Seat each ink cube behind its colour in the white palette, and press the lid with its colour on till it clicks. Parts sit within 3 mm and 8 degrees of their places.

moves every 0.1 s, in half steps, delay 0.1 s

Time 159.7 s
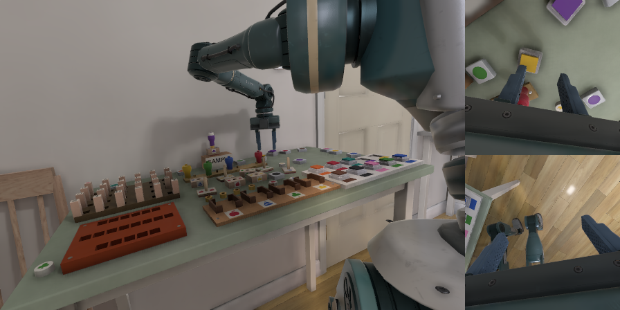C511 R676499378501600499593499463110e711463315 L526543464500600500595500470048e481468408

L486510508500502500500
hold
L499502501
hold
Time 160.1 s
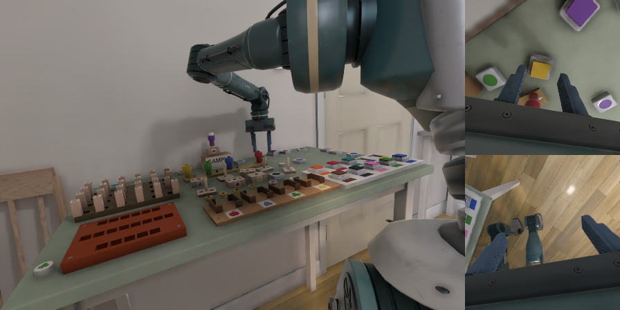C511 R676499378501600499593499463110e711463315 L523545466500600500595500468048e480469408

hold
L497506500
L493512498
L493518498
L499520499
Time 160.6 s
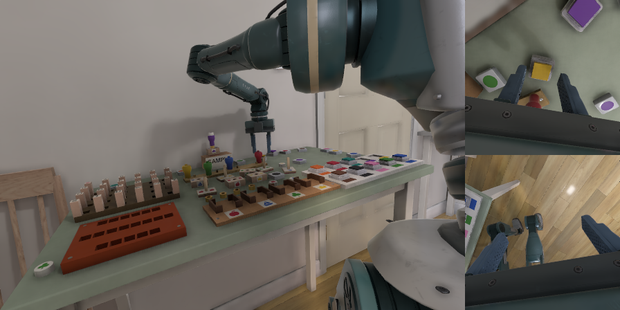C511 R676499378501600499593499463110e711463315 L522546466500600500595500468048e480469408

L500520500
L500520500
L500516500
L500510500
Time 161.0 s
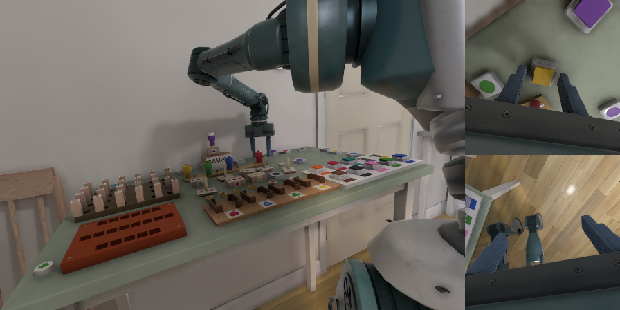C511 R676499378501600499593499463110e711463315 L522550466500600500595500469048e480471408

hold
hold
L500500500500500500479
hold
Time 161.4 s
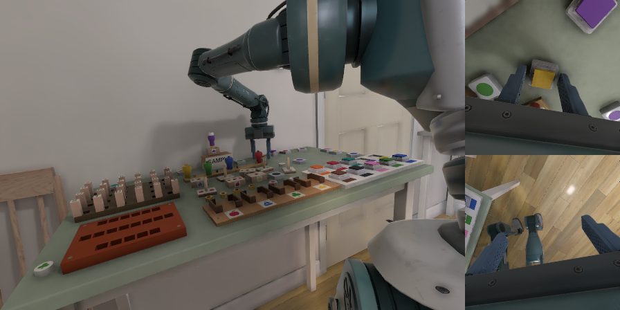C511 R676499378501600499593499463110e711463315 L522552466500600500595500468048e481471409

hold
hold
hold
hold
L503488500
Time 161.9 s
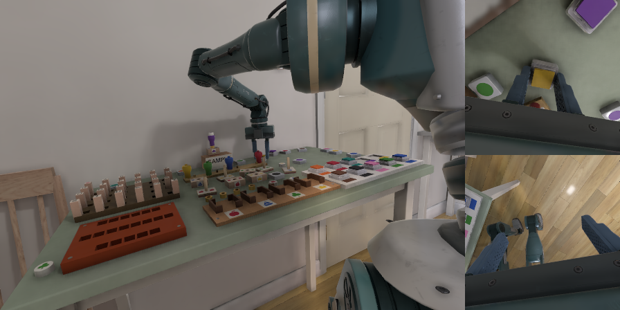C511 R676499378501600499593499463110e711463315 L522552466500600500595500468036e481471409

L511478500
L537474501500496500500
L569476501500490500500
L593482501500484500500e554482535
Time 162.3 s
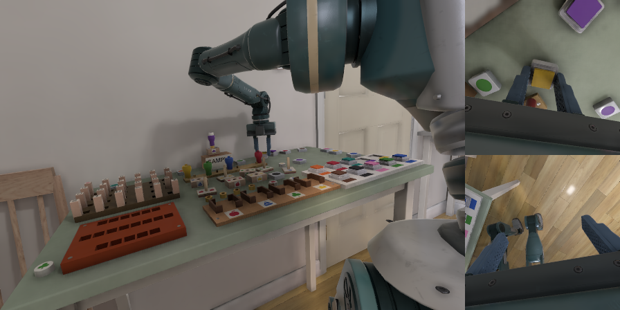C511 R676499378501600499593499463110e711463315 L525548466500600500595500470036e482470410

L605490495500478500500
L608496490500476500500
L608500484500476500500
L608498479501476499500
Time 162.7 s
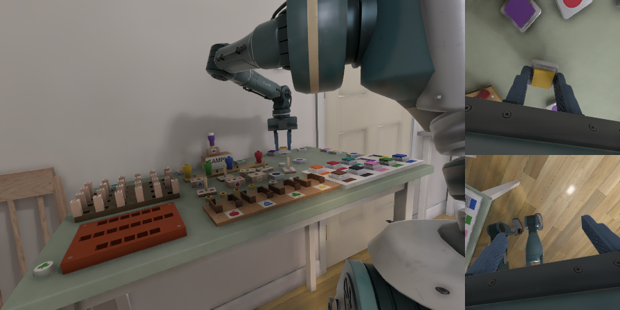C511 R676499378501600499593499463110e711463315 L547545465499600500599501484036e495467417

L607496474500476497500
L604498469499476499500
L602500463500476500500e573492517
L601498458501476499500e572488513
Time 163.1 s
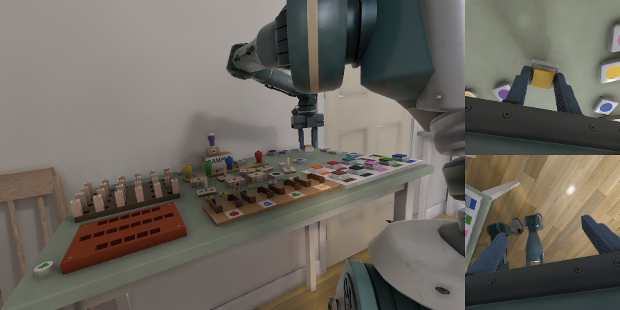C511 R676499378501600499593499463110e711463315 L570545459500600500600500502036e509467422

L598496453501476499500
L593498447499476499500
L593500441499476499500
L589500440500476500500
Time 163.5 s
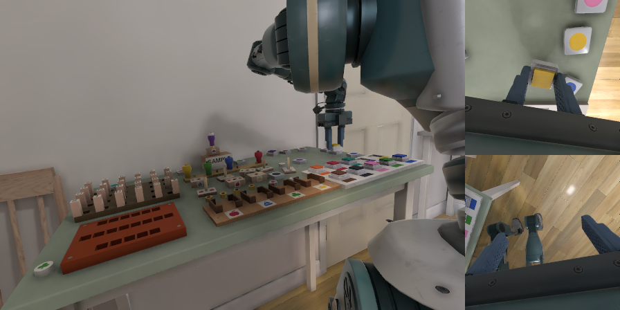C511 R676499378501600499593499463110e711463315 L591545449500600500598500520036e525465424

L584500435500478500500
L570502440500482500500
L556508451499486499500
L537512466499492499500
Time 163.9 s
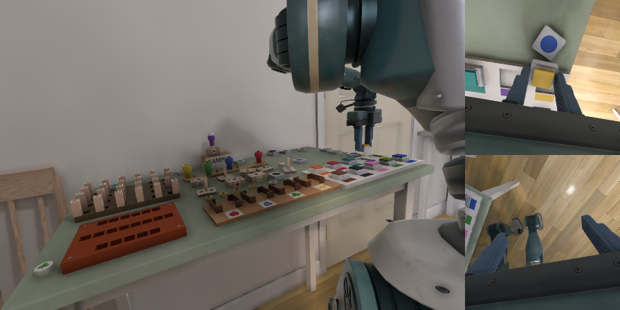C511 R676499378501600499593499463110e711463315 L609545436499600501593501536036e540465424

L521512481e523498495
L509508492e511498498
L503502497501500499500
hold
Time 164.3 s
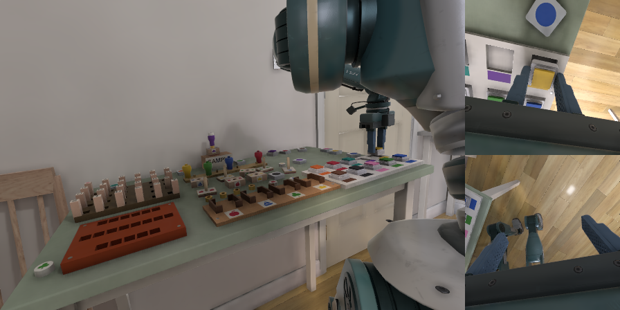C511 R676499378501600499593499463110e711463315 L614547431500600500592500539036e545466423

L499500501
hold
hold
L499502501499498501500
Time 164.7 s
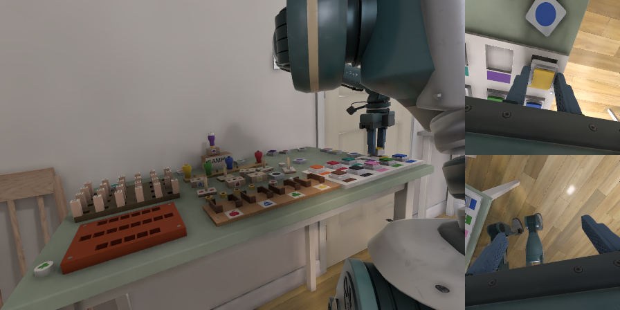C511 R676499378501600499593499463110e711463315 L614547431500600501592500539036e545466423

L497504503
L497506503
L499508501
L500510500
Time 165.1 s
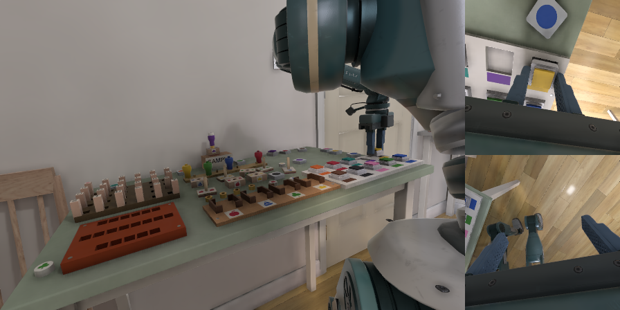C511 R676499378501600499593499463110e711463315 L614548431500600500592500540036e545467423

L500510500
L500510500
L500510500
hold
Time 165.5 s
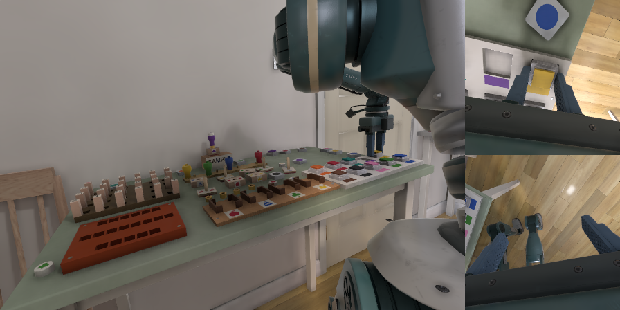C511 R676499378501600499593499463110e711463315 L614550431500600500592501540036e545468423

L501502501
hold
hold
L500502500500500500512
hold
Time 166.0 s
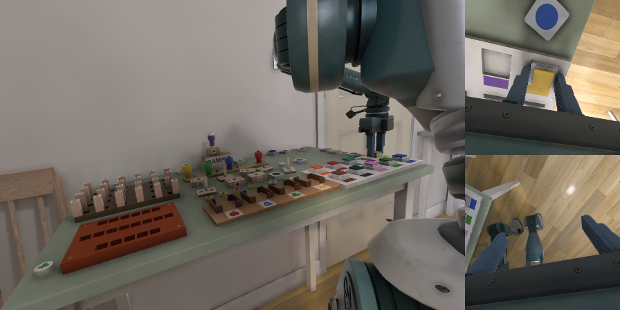C511 R676499378501600499593499463110e711463315 L614551431499600500592501540036e546468423

hold
hold
L500498500
L500488500
L497476503
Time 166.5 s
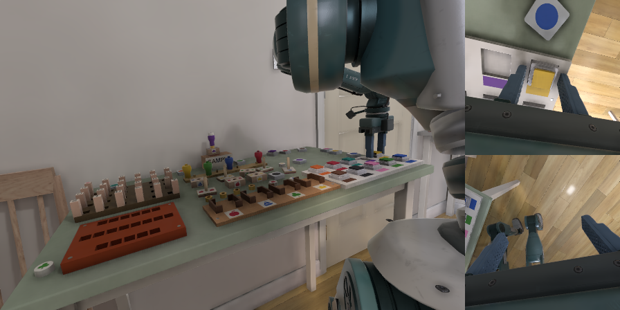C511 R676499378501600499593499463110e711463315 L614551431499600500592501540048e546468423

L487466509
L471462519500498500500
L449470536501494501500
L427484551501490501500
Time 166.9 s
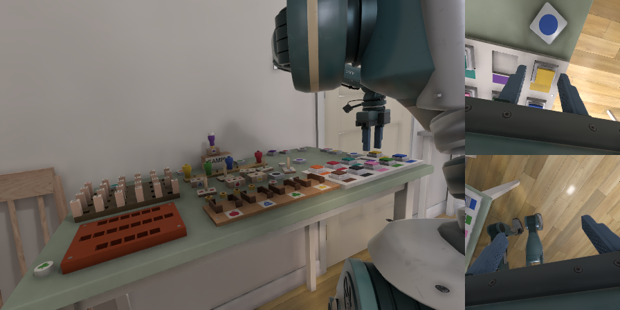C511 R676499378501600499593499463110e711463315 L611544434499600500591500541048e541465423

L416494559501486501500
L413498562504486502500e432492500
L411500560504486502500e438492498
L411500560501486501500
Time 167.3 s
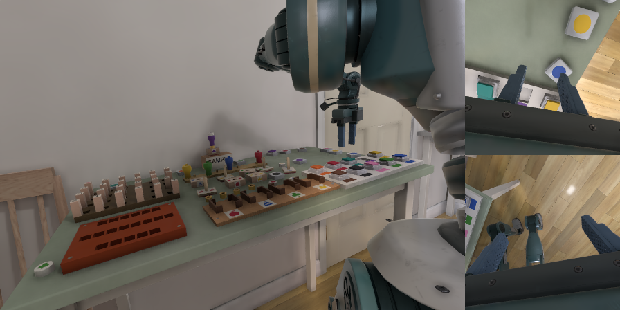C511 R676499378501600499593499463110e711463315 L594542446499600502587500549048e527463424

L411498563501486501500
L413500562503486503500
L413500562503486503500
L411500560503486503500
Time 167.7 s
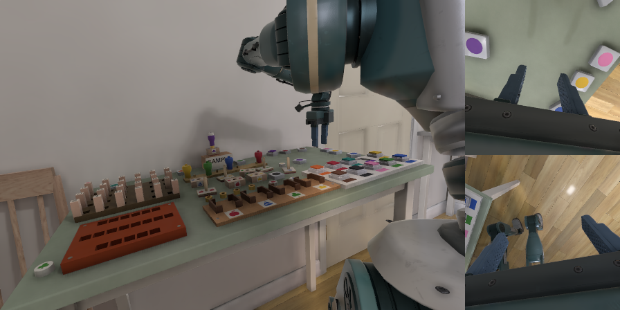C511 R676499378501600499593499463110e711463315 L575542459497600503582500558048e514463423

L411500560503486503500
L414500560503486503500e471504492
L414500560504486502500e479500495
L416502559504486502500e482504495
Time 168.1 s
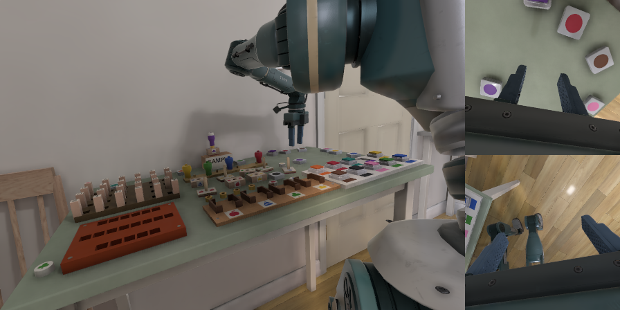C511 R676499378501600499593499463110e711463315 L556542472495600504575501566048e506465421

L427506551503488503500e489512497
L440510542501492501500
L462512527501496501500
L478512515
